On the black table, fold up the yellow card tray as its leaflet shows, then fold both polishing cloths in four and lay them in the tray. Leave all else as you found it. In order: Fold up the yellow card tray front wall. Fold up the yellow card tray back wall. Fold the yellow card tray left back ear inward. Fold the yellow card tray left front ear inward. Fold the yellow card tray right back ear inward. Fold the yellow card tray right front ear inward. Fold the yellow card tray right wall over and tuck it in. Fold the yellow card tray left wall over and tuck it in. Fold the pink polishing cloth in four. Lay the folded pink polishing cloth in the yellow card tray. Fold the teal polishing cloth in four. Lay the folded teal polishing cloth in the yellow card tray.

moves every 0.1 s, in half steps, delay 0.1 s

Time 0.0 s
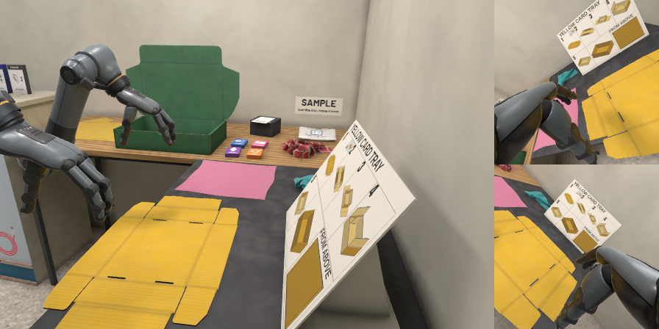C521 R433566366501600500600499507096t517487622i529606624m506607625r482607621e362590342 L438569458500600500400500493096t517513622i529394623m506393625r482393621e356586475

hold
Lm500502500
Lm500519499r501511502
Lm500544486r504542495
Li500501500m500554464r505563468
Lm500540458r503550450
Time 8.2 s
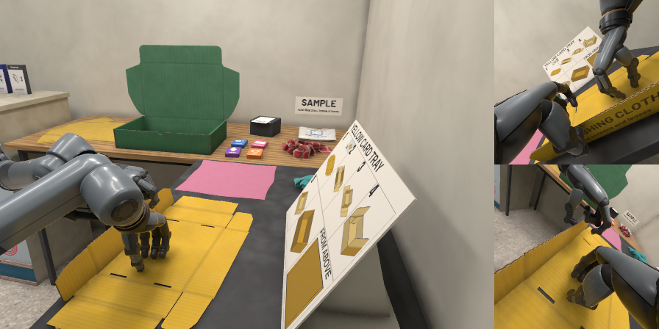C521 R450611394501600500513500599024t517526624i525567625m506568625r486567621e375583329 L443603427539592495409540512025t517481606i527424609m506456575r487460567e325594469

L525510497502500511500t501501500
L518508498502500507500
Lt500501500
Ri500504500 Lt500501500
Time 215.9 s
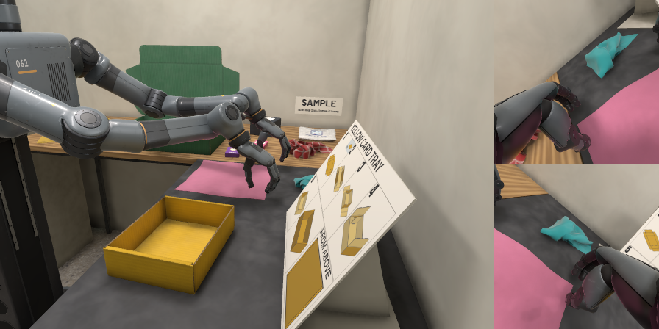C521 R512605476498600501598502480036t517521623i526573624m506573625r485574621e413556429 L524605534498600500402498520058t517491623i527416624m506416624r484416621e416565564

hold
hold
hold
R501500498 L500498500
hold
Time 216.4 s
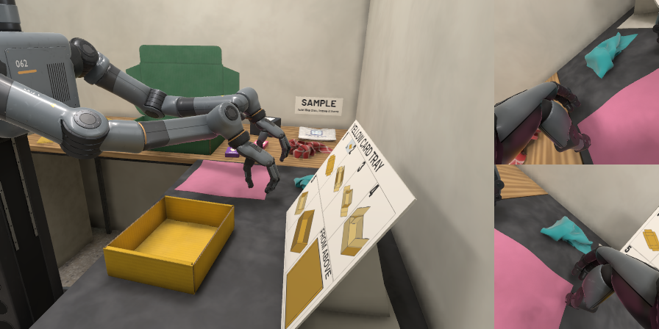C521 R512605476498600501598502480036t517521623i526573624m506573625r485574621e413556429 L524605534498600501402498520058t517491623i527416624m506416624r484416621e416565564

L500498500
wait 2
R499508502 L499510502t500494500i499506500m500505500r500505500
R499516502499500502500 L501520503i499511500m500511500r501511500
R499520502 L501526503499500502500t500495500i500505500m500506500r500505500
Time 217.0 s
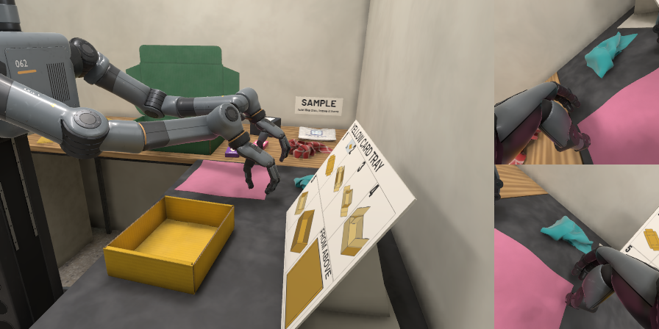C521 R512607476498600500598502480036t517521623i526573624m506573625r485574621e413556430 L524607535498600501402498520049t517487623i526422625m506421624r485421621e416565564

R499520502 L503524503t500496500i500505500m500505500r500505500
R499520502 L502522501t500496500m500503500r500503500
R499516502 L501520503t500496500
R499512502 L499516502t500500501i500499500m500499500
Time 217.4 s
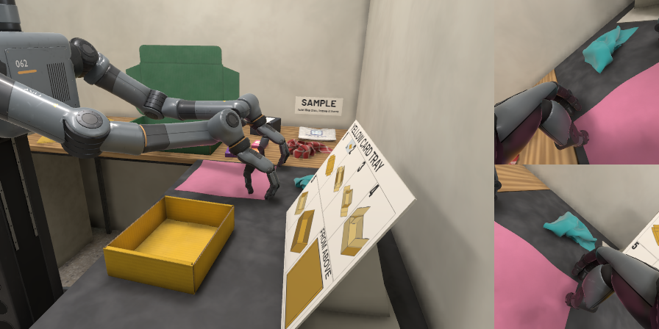C521 R512611476497600500598503480036t517521623i526573624m506573625r485574621e412556431 L525611535497600500402497520040t517483623i526426625m506426624r485426621e416565563

R499510502 L501512503t500495500i500503500m500501500
R500506500 L500508500t500498500i500501500m500501500
L500504500t500495499i500502500m500502500
R498504499 Lt500501500i500499500m500499500
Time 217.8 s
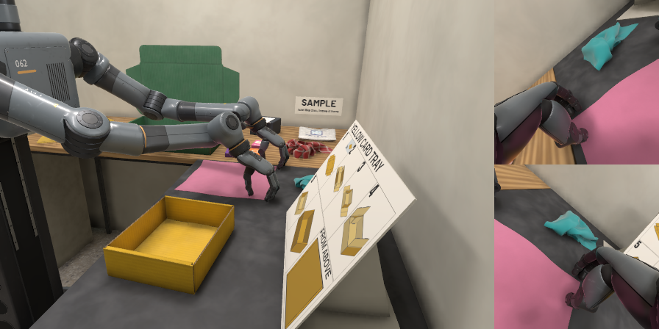C521 R512612476498600500598502480036t517521623i526573624m506573624r485574621e412556432 L525614535497600500402497520035t517479623i526428625m506427624r485427621e416566562

Lt500501500m500499500
R500504500i500500501
Li500499500
hold
Rt500503500i500497500m500497500r500498500 Lt500498500i500502500m500502500r500503500
Rt500505500i499494500m500495500r500496500 Lt500495500i500504500m500504500r501506500
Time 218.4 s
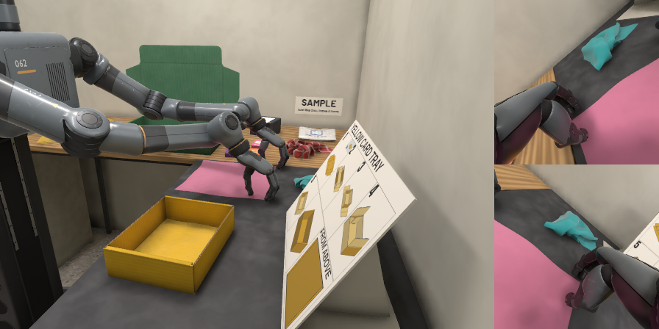C521 R512612476498600500598502480036t517521623i526573625m506573624r485574621e412557432 L525614535498600500402498520036t517480623i526427624m506427624r485427621e416566563

Rm500495500r500496500 L502504501m500504500
R497508501t500504500i499493499m500495500r500496500 Lt500496500i500504500m500504500r501506500
Rt500504500i499492499m500495500r500496500 L500506500t500496500i500504500m500504500r501506500
Rt500504500m500495500r500496500 Lt500496500i500505500m500504500r501506500
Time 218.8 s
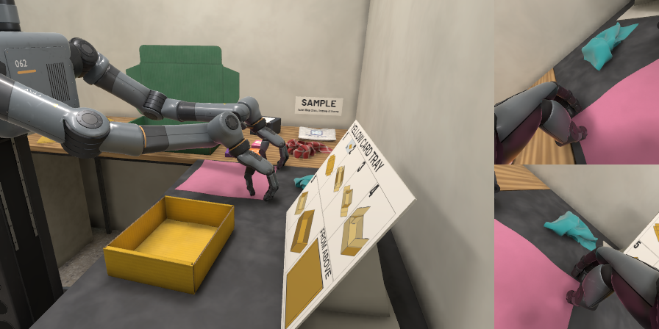C521 R512612477498600501598502480025t517526623i525568625m506567625r485569621e412557432 L525614535498600500402498520028t517475623i526430625m506432624r486434621e416566562

R498506499t500504500i499494500m500495500r500496500 Lt500496500i500505500m500504500r501506500
Rt500504500i499495500m500495500r500496500 Lt500496500i499506500m500504500r501506500
Rt500504500i499494500m500495500r500496500 Lt500496500i499506500m500505500r501506500
Rt500504500i499493499m500495500r500496500 Lt500496500i499507499m500505500r501506499
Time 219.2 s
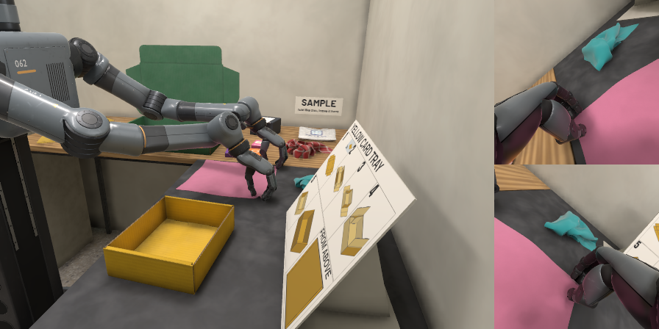C521 R512612477498600501598502480014t517531624i525563625m506560625r486563621e412557432 L525614535498600500402498520019t517471624i525434625m506437624r486442621e416566562

Rt500504500i499492499m500495500r500496500 Lt500495500i499507499m500505500r501506499
Rt500504500i499493499m500495500r500496500 Lt500495500i499507499m500505500r501506500
Rt500505500i499494500m500495500r500496500 Lt500495500m500505500
Rt500505500i500495500m500495500r500496500 Lt500495500i500504500m500505500r500504500
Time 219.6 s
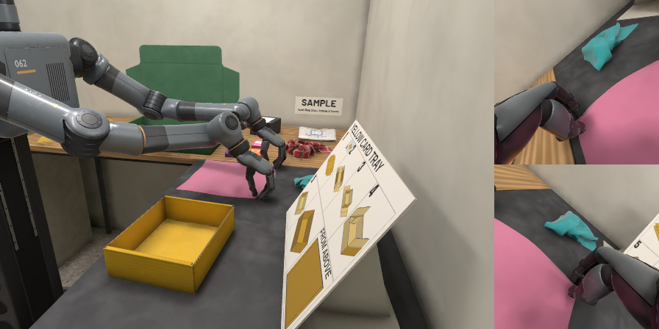C521 R511612477498600501598502480003t517535624i524555625m506554625r486558621e412557432 L525614535498600500402498520007t517466624i525442624m506443625r487449621e416566562

Rt500505500i499495500m500494500r500495500 Lt500494500i500504501m500505500
Rt500506500i500494499r500495500 Lt500493499i500504500m500505500
R501508496t501507498i500496499m500498499r501494500 L503508499t500492499i499506500m500505500
R501508496t502519494i499489496m500494497r501494500 Li499507499m500505499
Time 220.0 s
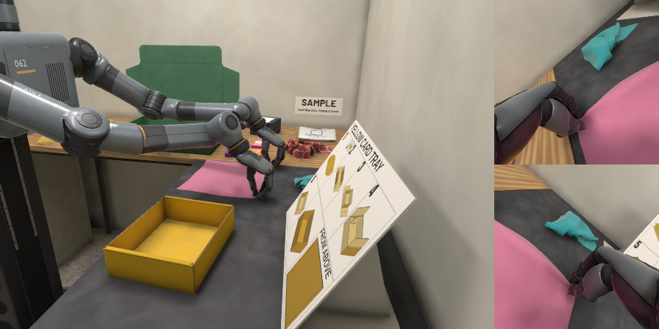C521 R512612477498600501598502480000t516536625i524551625m506550626r487553621e412556432 L525614535497600500402497520000t517462624i524446625m506448625r487452621e416566562

Rt503529488i499484493m500491495 Lt500497499m500502499
Rt504532486i499482492m500490495 Lt501485495i499508497m500505497
Lt503475490i499513494m500508496
Lt504468486i499517492m500510495
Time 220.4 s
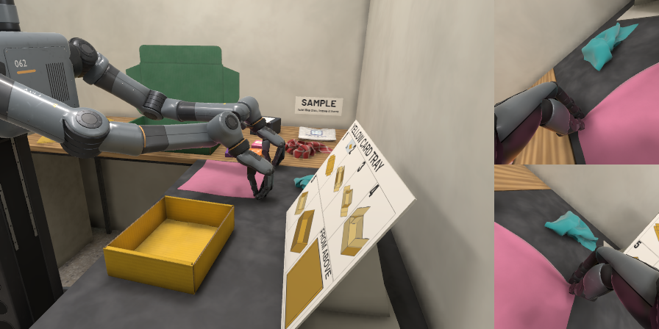C521 R512612477498600501598502480000t516538624i524550625m506550625r487548621e412557432 L525613535498600500402498520000t516462624i524448625m506449625r487452621e416566562

R501508498
R501506498 L500504500
R501500498 L499500502
R500492500 L499492504
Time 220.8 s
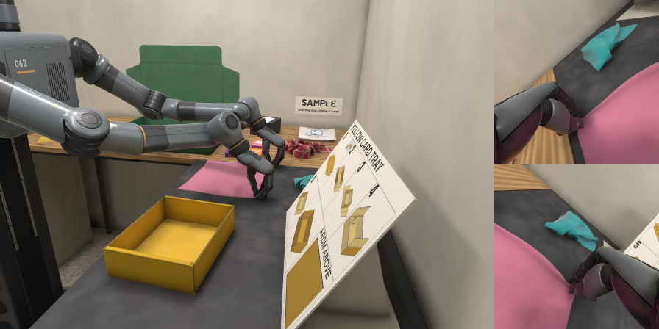C521 R512611476498600500598502480000t516538624i524550625m506550625r487547621e412557432 L525613535497600500402497520000t516460624i524448625m506450625r487452621e416566562

R496484500 L497482503501498498500
R490472503501500498500 L491470501
R486464503 L484462503
R481458506 L479458505
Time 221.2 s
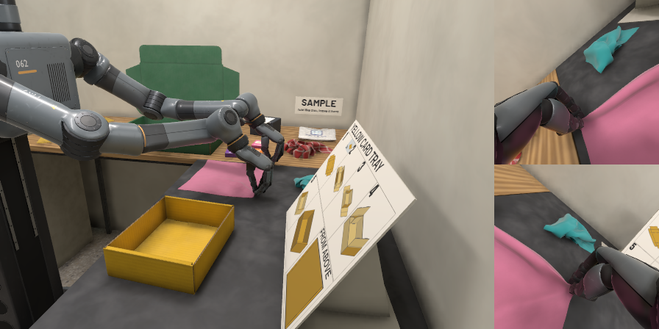C521 R510606477498600501598502480000t515538624i524550625m506550625r487547621e412557429 L523608536498600501402498520000t516459624i524448625m506450625r487452621e414566565

R474456507499500497500 L474454505499502497500
R466456511e498506471 L467454507
R462456511 L460456509
R467464509 L466466506500500500500
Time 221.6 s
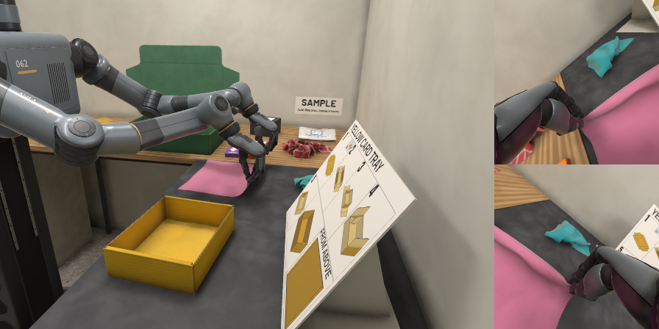C521 R503597479500600500598500480000t515538624i524550625m506550625r487547621e411559423 L516598537500600500402500520000t516459624i524448625m506450625r487452621e409566571

L484482503
R497496501 L498496499
hold
L500502500
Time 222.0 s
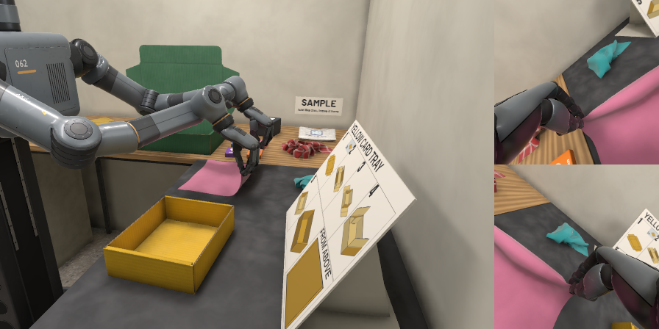C521 R501594479500600500598500480000t515538624i524550625m506550625r487547621e411559422 L515596538500600500402500520000t516459624i524448625m506450625r487452621e408566573

hold
hold
hold
hold
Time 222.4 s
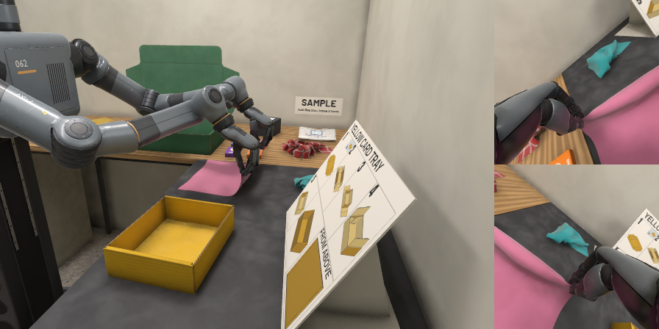C521 R501594479500600500598500480000t515538624i524550625m506550625r487547621e411559422 L514596538500600500402500520000t516459624i524448625m506450625r487452621e408566573

hold
hold
hold
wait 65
R487484506 L488482504
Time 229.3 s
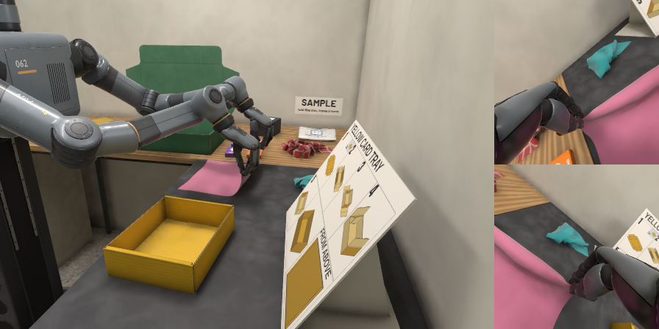C521 R501594479500600500598500480000t515538624i524550625m506550625r487547621e411559422 L514596538500600500402500520000t516459624i524448625m506450625r487452621e408566573

R475468510 L475466510
R465460513e502496484 L467460513
R462464511e502494484 L463464514
R461470513499500497500e498502489 L461470513501500498500
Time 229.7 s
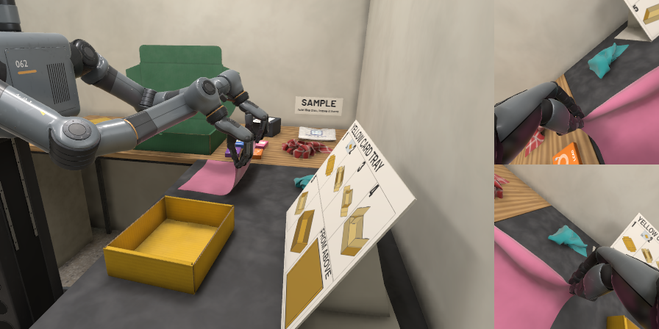C521 R495587482500600500598500480000t515538624i524550625m506550625r487547621e411559420 L508589540500600500402500520000t516459624i524448625m506450625r487452621e404566577

R458476514499500497500e495508492 L459476512499500497500
R452480514498500495500 L455480513498500495500
R450482513498500493500 L452480514498500493500
R448490514498500493500 L448488514499500491500
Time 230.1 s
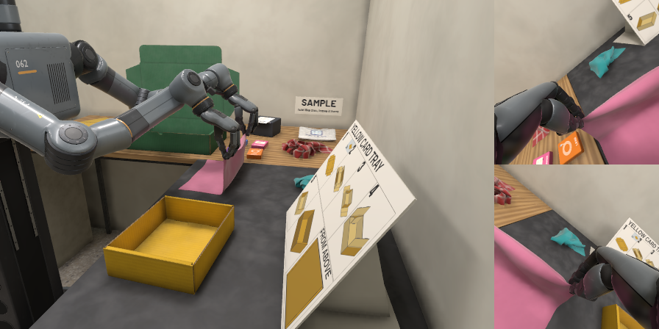C521 R486583484504600499598496480000t515538624i524550625m506549625r487547621e410561418 L500585543504600499402504520000t516459624i524448625m506450625r487452621e398566582

R446496512497500490500 L446498514499500491500
R446508512496500488500 L448508513497500490500
R448514513496500488500 L449514511496500488500
R451520511498500489500 L451520511497500486500
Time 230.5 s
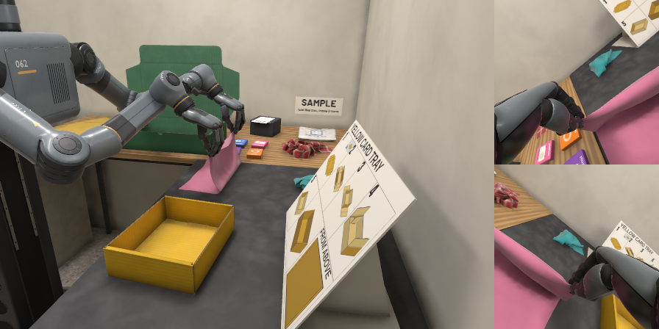C521 R474584487513599497597487480000t515538624i524550625m506549625r487547621e405567415 L488585546513599497403513520000t516459624i524448625m506450625r487452621e381570587

R453522510498500489500 L453522510499500487500
R456528509496500488500e483514487 L459528508498500489500
R460532509496500488500 L463534507498500489500
R466538506498500489500 L467536507498500489500
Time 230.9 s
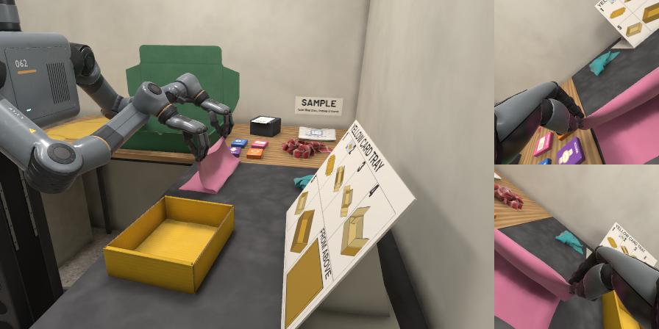C521 R466588489521598496596478480000t515538624i524549625m506549625r487547621e402570414 L480590548521598496404522519000t516459624i524448625m506450625r487452621e368573587

R468540505498500489500m500490495 L468538505498500489500
R468538505498500489500 L468538505498500489500
R470536506498500489500 L471538504497500490500
R473534505497500490500 L475534503497500490500
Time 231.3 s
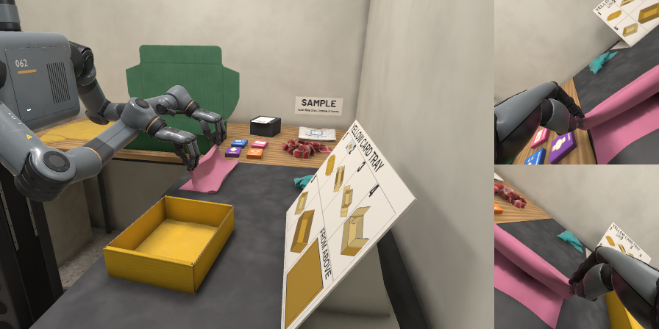C521 R458597490531595494593469481000t515538624i524549625m506549625r487547621e397574412 L473599549530595494407531519000t516459624i524448625m506450625r487452621e351577583

R475534503497500490500 L477534504497500490500
R478532502499498491500 L479534505499500491500
R480530503498498493500e493506495 L480532503499500491500
R482528504498500493500e496504499 L482528504498500493500
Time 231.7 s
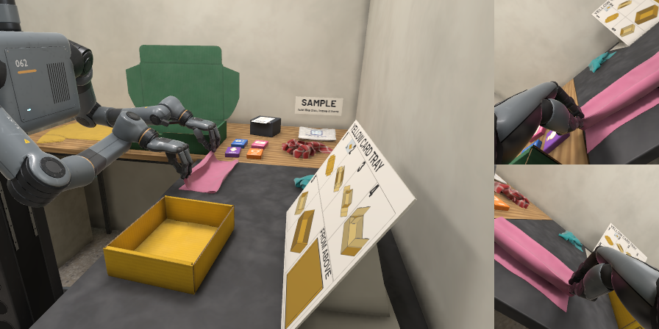C521 R454604491537593493591463482000t515538624i524549625m506549625r487547621e394576411 L468605550537593493409538519000t516459624i524448625m506450625r487452621e342578579

R486526503498500493500 L484526503498500493500
R491516501 L491516501
hold
hold
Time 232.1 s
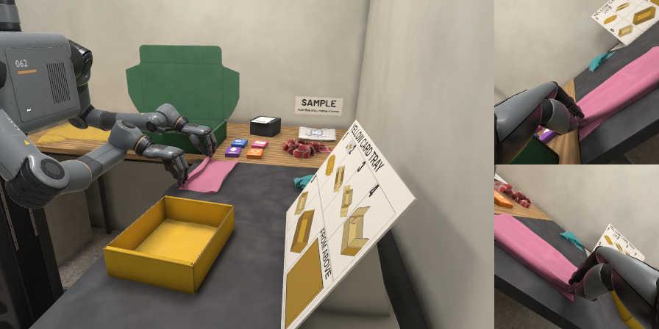C521 R452607491540591492590460482000t515538624i524549625m506549625r487547621e394577411 L466609550540591492410541518000t516459624i524448625m506450625r487452621e338578576

hold
R500500500
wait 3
Rt505529487i499485493m500491495r500501500 Lt504473488i499516493m500508496r500499500
Rt503516493i500496498m500501498r499508501 L499500502t502486494i500505497m500499498r499492501
R497500501t502494499i501512501m500515500r499515501 L497500501t501508499i501489500m500487500r499485501
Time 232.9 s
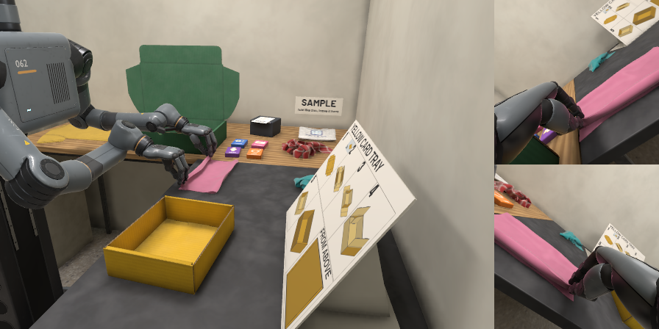C521 R452608491539592492590460482000t515538624i524550625m506550625r487550621e394577411 L466609550540591492410540518000t516459624i524447625m506449625r487450621e338578577

Rt501483500i502520501m500523500r498522500 Lt501520500i502482500m500475502r498478500
Rt501479500i502520500m500521500 Lt501523500i502483500m500480500
Rt500486500i501514499m500511499r499508499 Lt500515500i501487499m500489499r499492499
Rt500495500m500503500r500505500 Li501495500m500498499r500495500
